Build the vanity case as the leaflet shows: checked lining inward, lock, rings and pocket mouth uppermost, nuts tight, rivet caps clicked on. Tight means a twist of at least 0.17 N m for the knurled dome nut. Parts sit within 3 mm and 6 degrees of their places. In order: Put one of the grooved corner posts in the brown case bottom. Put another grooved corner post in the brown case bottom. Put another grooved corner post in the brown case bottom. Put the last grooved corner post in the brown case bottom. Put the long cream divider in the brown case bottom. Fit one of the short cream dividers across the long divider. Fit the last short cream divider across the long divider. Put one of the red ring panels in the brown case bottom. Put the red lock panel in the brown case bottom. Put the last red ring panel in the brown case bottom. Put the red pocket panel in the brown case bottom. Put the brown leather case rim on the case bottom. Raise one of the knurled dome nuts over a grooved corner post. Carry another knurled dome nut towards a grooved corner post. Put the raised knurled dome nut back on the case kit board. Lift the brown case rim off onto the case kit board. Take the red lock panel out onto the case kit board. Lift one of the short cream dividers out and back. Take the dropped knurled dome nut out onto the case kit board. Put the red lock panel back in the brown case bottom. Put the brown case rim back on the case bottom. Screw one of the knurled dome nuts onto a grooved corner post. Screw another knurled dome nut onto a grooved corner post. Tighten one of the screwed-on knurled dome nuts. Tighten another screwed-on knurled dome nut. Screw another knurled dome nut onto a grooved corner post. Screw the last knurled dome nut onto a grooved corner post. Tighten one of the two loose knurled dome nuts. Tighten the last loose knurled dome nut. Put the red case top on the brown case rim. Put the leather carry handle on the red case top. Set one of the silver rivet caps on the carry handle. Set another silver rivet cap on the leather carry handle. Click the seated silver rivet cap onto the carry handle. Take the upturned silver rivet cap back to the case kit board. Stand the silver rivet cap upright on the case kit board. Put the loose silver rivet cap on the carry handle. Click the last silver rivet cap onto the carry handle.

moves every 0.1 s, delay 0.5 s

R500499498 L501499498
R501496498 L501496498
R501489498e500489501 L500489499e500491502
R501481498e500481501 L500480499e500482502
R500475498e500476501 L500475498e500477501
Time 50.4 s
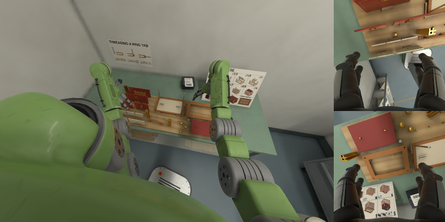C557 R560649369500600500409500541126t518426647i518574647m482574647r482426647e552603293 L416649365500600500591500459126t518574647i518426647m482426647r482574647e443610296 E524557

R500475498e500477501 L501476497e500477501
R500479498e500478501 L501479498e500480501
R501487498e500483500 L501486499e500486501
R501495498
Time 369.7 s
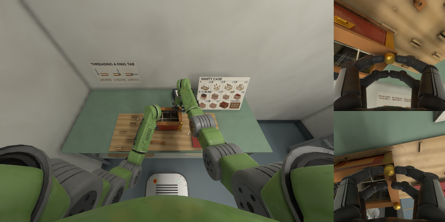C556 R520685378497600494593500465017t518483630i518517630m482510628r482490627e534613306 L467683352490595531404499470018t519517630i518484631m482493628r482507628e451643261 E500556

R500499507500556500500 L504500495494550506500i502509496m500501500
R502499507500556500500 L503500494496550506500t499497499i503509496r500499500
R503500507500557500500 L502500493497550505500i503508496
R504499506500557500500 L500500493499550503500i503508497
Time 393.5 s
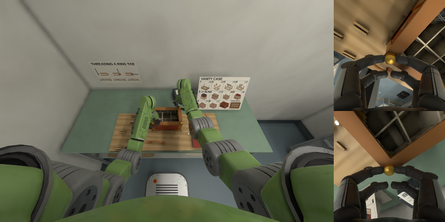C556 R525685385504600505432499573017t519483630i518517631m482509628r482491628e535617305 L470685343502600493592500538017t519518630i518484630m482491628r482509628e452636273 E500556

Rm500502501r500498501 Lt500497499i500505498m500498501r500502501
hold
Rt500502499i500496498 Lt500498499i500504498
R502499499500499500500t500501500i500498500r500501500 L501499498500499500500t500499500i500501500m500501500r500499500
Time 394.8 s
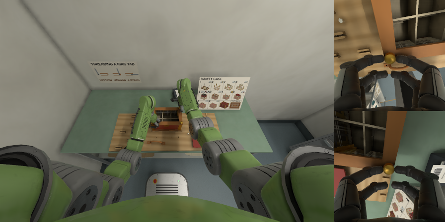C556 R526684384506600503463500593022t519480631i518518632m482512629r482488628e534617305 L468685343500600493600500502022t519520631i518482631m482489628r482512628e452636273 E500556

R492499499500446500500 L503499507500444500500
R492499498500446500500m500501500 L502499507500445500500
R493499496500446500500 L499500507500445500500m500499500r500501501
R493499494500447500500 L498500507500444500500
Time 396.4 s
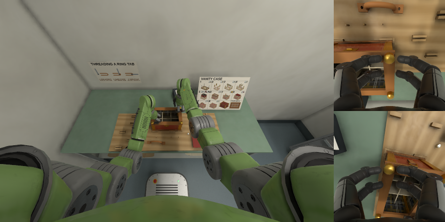C556 R518684380493600497542500409029t519477631i518522631m482522630r482478630e534613305 L467684352499600507401500484029t519523630i518478630m482478631r482522631e452639274 E500556

R498500500500520500500t500499499i500498499m500499500r500501500 L502500501500521500500t500501500i500503499m500502499r500498499
R495499502500542500500t500502498i500495497m500496498r500504498 L505500503500543500500t500498498i500507497m500505497r500495497
R494499504500552500500t500506497i500491495m500494496r500507496 L507500503500553500500t500496497i500511495m500507495r500492495
R495499506500554500500i500490495m500492495r500508496 L508500502500556500500m500507496
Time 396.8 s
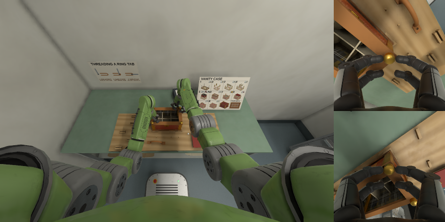C556 R520684377497600494592500460021t519482631i518518631m482518630r482482630e534612305 L464685350495600504439500421021t519518630i518481631m482482631r482518631e452640274 E500556

R496499506500554500500t500507497i500489495m500492496r500508497 L508499500500556499500t500493497i500512495m500507497r500493497
R497498506501554499500i500488496m500495499 L508499498500556499500m500505499r500495499
R499498507501554499500 L507499497501556500500
R501498507500554500500i500488495r500501500 L507499495501556500500m500502500r500498500
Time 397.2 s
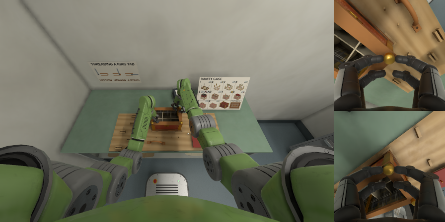C556 R519685378495600495572500430020t519481630i518517630m482514629r482485629e534613306 L465685351496600506414500449019t519518630i518483630m482487629r482513629e452639274 E500556

R503499507500554500500t500506497i500489495m500500501 L506499494500555500500t500495498i500510496m500500501r500500501
R504499506500554500500t500505498i500491496m500501501r500499501 L505499493500556500500t500496498i500508497m500498501r500502501
R505499505501554500500t500503499i500492497m500503502r500497502 L503499491500556500500t500497499i500506498m500497502r500503502
R507499505501554500500t500502499i500494497m500504501r500496502 L502499491500556500500t500498499i500505498m500496501r500504501
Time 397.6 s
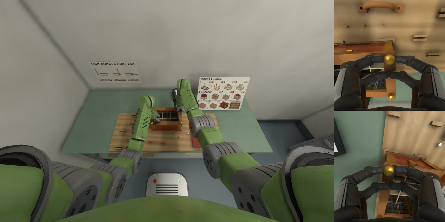C556 R517685382493600500500500400017t519483630i518516630m482507626r482493626e534615305 L469685352502600506404500528017t519517630i518484630m482493626r482506626e452639274 E500556

R508499503500554500500i500495498m500504502r500496502 L500500491500556500500t500498499i500504499m500496502r500504502e500500501
R509499501500554499500t500501499m500504501r500496501 L499500490500555500500t500498499e500500500
R509499500500554499500m500502501 L497500491500555499500e500499500
R509499499500554500500t500502499i500493497m500499500r500500499 L495500492500556499500t500497499i500505498m500501500r500499500e500497500
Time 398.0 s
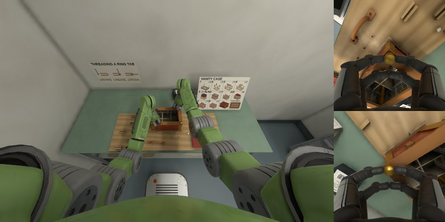C556 R518685384494600504436499423017t519483630i518516631m482507627r482493627e534615306 L472685350506600504446500584017t519517630i518484630m482493627r482507628e452638274 E500556

R509499496500554500500t500504499i500491496m500497499r500503499 L494500493500556500500t500496498m500502499r500498499e500497502
R508499495500554500500t500506498i500489495m500495498r500505498 L493500494500556501500i500506497e500497502
R507500493500554500500 L493500495500556500500m500502499r500498499
R506499492500554500500 L492500497500555500500t500495498i500506497
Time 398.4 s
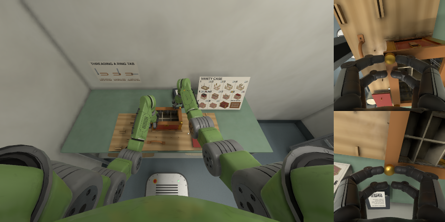C556 R522684386500600507400500502019t519483630i518517631m482512629r482488629e534616306 L472684346506600498534500594018t519518631i518484631m482488629r482511629e452637273 E500556

R505499491500554499500t500505497i500491496m500500499r500500501 L492499498500555500500
R504499491500550500500t500504498i500492497m500502501r500498501 L493499500500552500500r500499499
R502499493500532500500i500493497m500503501 L495499500500534500500
Rt499503498i500494497r500497501 Li500506498
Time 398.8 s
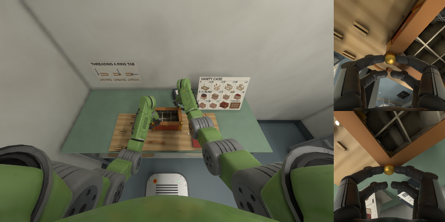C556 R525685385504600505432499573018t519483631i518516631m482509628r482490628e535617305 L470685343502600494592500538018t519518630i518484631m482490629r482510629e452637273 E500556

R501499497499502500500m500502501 Lt499496498i500505498m500499500r500501500
Rm500502501 Lr500501501
L500500498500500500500t500497499
R502499498t500503499i500495498m500500501 Li500504498
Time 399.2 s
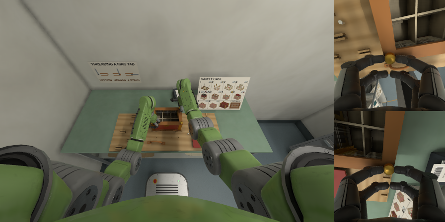C556 R527685382507600501498499600018t519482631i518516631m482508627r482491628e535618305 L466685343498600494593500464018t519518630i518484630m482491628r482509628e452635272 E500556

R502499498500499500500t500501500i500498500m500499500 L500499498t500499500i500501500
R501499499500495500500t500499500i500501500m500500499 L501499498500496500500t500501500i500499500r500500499
R501498501500480500500t500499500i500501500m500501499r500499500 L503498498500480500500i500499500m500499500r500501499
R500497503500464500500t500498500i500502500m500502500r500498500 L506497498500464500500t500502500i500498500m500498500r500502500
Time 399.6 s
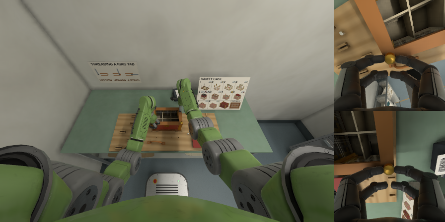C556 R526685381507600500503500600018t518482631i518516631m482511628r482489628e534618305 L466685343497600494592500460018t518518630i518484631m482490628r482509628e452635272 E500556

R499497505500456500500t500498499i500502499m500503500r500497500 L507497499500456500500t500503500i500498500m500497500r500503500
R497498505500453500500t500495499i500505499m500508500r500492500 L507498500500454500500t500506501i500494500m500492501r500508501
R496501504500453500500t500497499m500509501r500492501 L507501501500454500500t500504499m500491501r500510501
R495502503500457500500t500499500i500503500m500508502r500493502 L506502501500457500500t500501500i500497500m500492502r500509502
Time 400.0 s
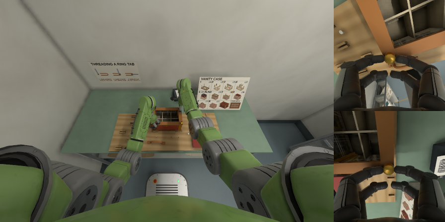C556 R527685382507600501491500600021t518481631i518518632m482511628r482488629e535617305 L467685343498600493596500471020t518519631i518482631m482490628r482509628e452635272 E500556

R497501501500473500500 L504501501500472500500m500495501
R499500500500490500500t500507501i500497500m500499502r500502502 Lt500492500i500504499m500502501r500498501
Rt501508501i500495500m500496501r500504501 Lt500492501i500506500m500504501r500496501
Rt501506500i500495500r500505500 Lt500494500
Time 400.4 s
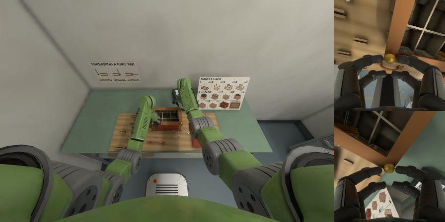C556 R526684385505600505431500573029t518477630i518522631m482517628r482482629e534617306 L470685343502600493593500536030t518524631i518478631m482483629r482516629e452637273 E500556

Rt500501500i500495500m500495500r500506500 Lt500501500i500505500m500505500r500495500
Rt500498499i500500499m500495500r500506500 Li500501500m500505500r500495500
Ri500500499m500495500r500505500 Lm500505500r500495500
Rm500495500r500506500 Lt500501500m500505500r500495500
